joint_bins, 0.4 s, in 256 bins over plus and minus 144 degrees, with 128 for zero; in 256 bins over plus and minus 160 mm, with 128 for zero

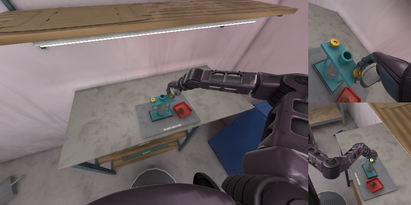R joints 94 57 -107 112 64 -45 40, 512 -159 1089, -1 0 -100, 89 46 0, 18, tips 11 23 104, 20 53 106, 5 55 105, -8 34 49, -18 34 44. Torso joints 812. Base. Head -7 52. Camera 126 -12 1527, 62 -7 -78, -12 -99 0

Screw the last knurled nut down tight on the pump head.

126 126 131 132 117 115 153 10 128 130 127 128 127 128 128 127 128 127 129 127 128 129 128 128 128 128 128 128 128
